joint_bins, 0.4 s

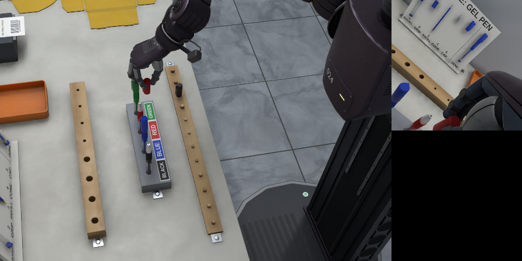R joints 104 54 -109 122 57 -70 79, 495 -168 201, -1 0 -100, 100 -5 -1, 9, tips 12 26 105, 21 46 106, 5 49 105, -8 35 51, -18 34 47. Torso joints 671. Base. Camera 670 664 1146, -21 -57 -80, -96 27 6

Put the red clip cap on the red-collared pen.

122 119 129 117 126 131 128 0 128 128 128 128 128 128 128 128 128 128 128 128 128 128 128 128 128 128 128
